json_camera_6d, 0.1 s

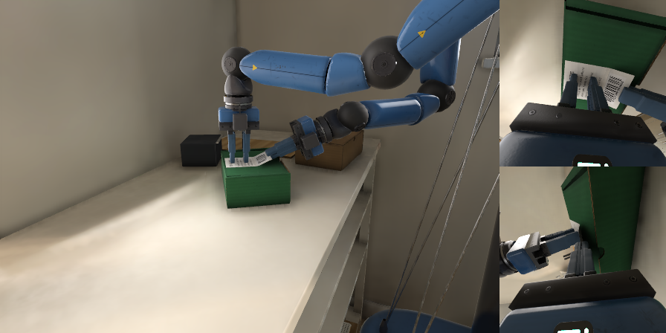R 54 -33 869, -91 41 2, 40 85 34, 0. L -27 -24 864, 0 95 32, 99 -3 10, 23. Base. Camera 342, -3 -95 -32
{"right": {"position": [0.054, -0.033, 0.869], "rotation": [-0.120, -0.314, 0.942, 0.397, 0.854, 0.335], "gripper": 0.000}, "left": {"position": [-0.027, -0.024, 0.864], "rotation": [-0.108, -0.319, 0.942, 0.994, -0.034, 0.103], "gripper": 0.023}, "base": [0.000, 0.000, 0.000]}

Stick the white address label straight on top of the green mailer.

{"right": {"position": [0.053, -0.038, 0.867], "rotation": [-0.120, -0.314, 0.942, 0.396, 0.855, 0.335], "gripper": 0.013}, "left": {"position": [-0.026, -0.018, 0.865], "rotation": [-0.109, -0.317, 0.942, 0.994, -0.030, 0.104], "gripper": 0.022}, "base": [0.000, 0.000, 0.000]}
